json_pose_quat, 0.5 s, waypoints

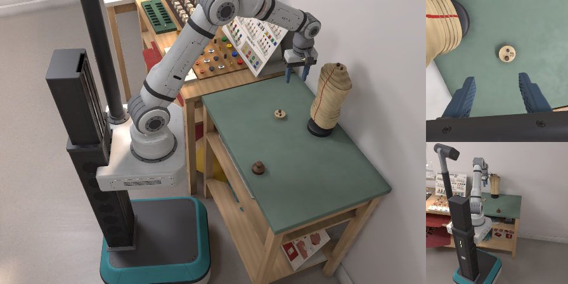R 598 207 216, 0 -1 -100, -99 -12 0, 55. Base. Camera 183 -897 1156, 6 65 -76, 100 -8 1
{"arm": {"position": [0.598, 0.207, 0.216], "rotation": [0.001, 0.747, -0.665, 0.003], "gripper": 0.055}, "base": [0.000, 0.000, 0.000]}

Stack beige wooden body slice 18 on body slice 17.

{"arm": {"position": [0.570, 0.222, 0.032], "rotation": [0.001, 0.686, -0.727, 0.002]}}
